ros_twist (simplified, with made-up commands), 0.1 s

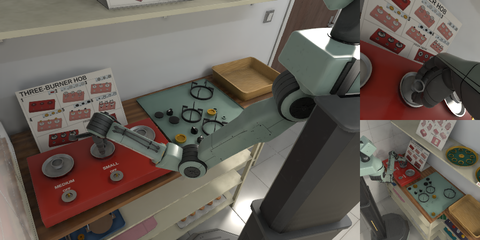R 386 553 104, 0 -1 -100, 100 -1 0, 33, tips 20 30 149, 31 83 149, 8 82 150, -13 52 67. Base. Camera -385 467 909, 72 -23 -65, -22 -97 9

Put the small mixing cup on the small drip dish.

twist: {linear: {x: 0.000, y: 0.000, z: 0.000}, angular: {x: 0.00, y: 0.00, z: 0.00}}
gripper: {position: 0.037}
thumb: {thumb_x: 0.000, thumb_y: -0.021, thumb_z: 0.000}
index: {index_x: 0.000, index_y: 0.023, index_z: 0.000}
middle: {middle_x: 0.000, middle_y: 0.023, middle_z: 0.000}
ring: {ring_x: 0.000, ring_y: 0.000, ring_z: 0.000}
cmd_vel: {linear: {x: 0.000, y: 0.000}, angular: {z: 0.00}}
